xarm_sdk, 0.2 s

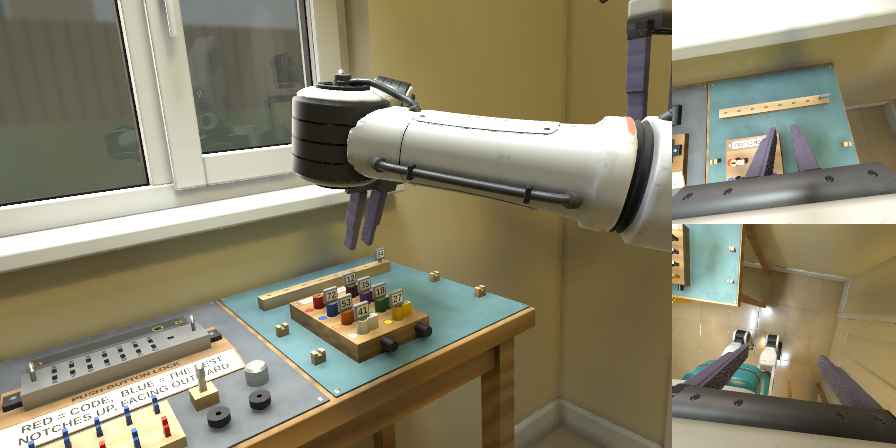R 304 -205 1145, 0 0 -100, 0 -100 0, 128. L 617 171 962, 41 0 -91, 0 -100 0, 27. Base. Camera -37 627 1174, 83 -52 -22, -55 -83 -9
right.set_servo_cartesian([303.6, -204.6, 1145.2, 180.0, 0.0, 0.0])
right.set_gripper_position(850)
left.set_servo_cartesian([617.0, 170.6, 962.4, -180.0, -24.5, 0.2])
left.set_gripper_position(179)
base.move(0.0, 0.0, 0.0)

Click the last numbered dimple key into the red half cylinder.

right.set_servo_cartesian([303.4, -204.6, 1145.1, 180.0, 0.0, 0.0])
left.set_servo_cartesian([649.0, 126.5, 949.4, -180.4, -25.1, 0.4])
base.move(-0.1, 0.0, 0.0)
